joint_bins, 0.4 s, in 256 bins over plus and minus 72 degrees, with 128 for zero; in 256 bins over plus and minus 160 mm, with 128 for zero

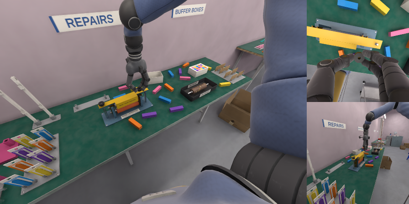R joints 135 29 -132 120 -56 25 -113, 659 -147 952, 0 1 -100, 29 -96 -1, 19, tips 0 -20 176, 15 21 177, -15 21 178. Torso joints 552. Base. Camera 131 -35 1370, 66 -26 -71, -36 -93 0

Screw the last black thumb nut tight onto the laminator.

125 137 130 120 118 128 64 8 128 128 128 128 128 128 128 128 128 128 128 128 128
